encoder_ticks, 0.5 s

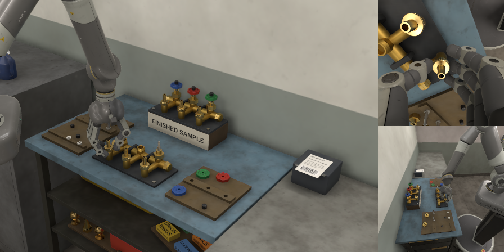R joints -10 30 16 131 -29 25 -147, 420 164 61, 0 0 -100, -100 -10 0, 27, tips 0 -26 177, 30 18 178, 0 24 179, -30 17 178. Torso joints 810. Base. Camera 324 -1283 917, 22 85 -48, 97 -24 2
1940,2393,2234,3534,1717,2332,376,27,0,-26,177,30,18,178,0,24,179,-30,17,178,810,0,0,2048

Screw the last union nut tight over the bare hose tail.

1839,2383,2120,3536,1880,2314,787,10,0,-10,170,30,15,175,0,12,174,-30,14,175,810,0,0,2048
